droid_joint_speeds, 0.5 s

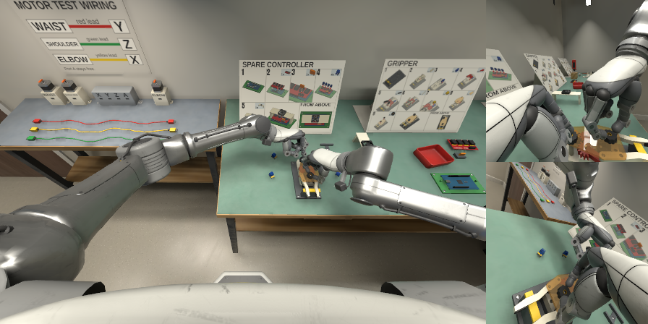R joints 19 66 -54 128 27 -45 39, 497 -244 919, 4 3 -100, 82 57 5, 8, tips 17 33 122, 18 67 122, 7 48 71, -11 46 63. L joints 55 13 -65 74 101 -33 -14, 568 -224 930, -39 -51 -77, -48 82 -31, 0, tips 23 -48 87, 18 -54 135, 7 -47 80, -11 -43 71. Torso joints 842. Base. Head 0 55. Camera 123 -1 1530, 57 0 -82, 0 -100 0

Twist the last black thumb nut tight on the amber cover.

[0.31, 0.17, -0.27, -0.06, 0.53, 0.35, -0.61, 0.90, 0.000, -0.010, 0.002, 0.000, 0.006, 0.002, 0.000, 0.000, -0.001, 0.000, 0.000, 0.000, 0.00, 0.00, 0.00, 0.00, 0.00, 0.00, 0.00, 1.00, 0.000, 0.000, 0.000, 0.000, 0.002, 0.000, 0.000, 0.000, 0.000, 0.000, 0.000, 0.000, 0.000, 0.000, 0.000, 0.000, 0.00, 0.00]
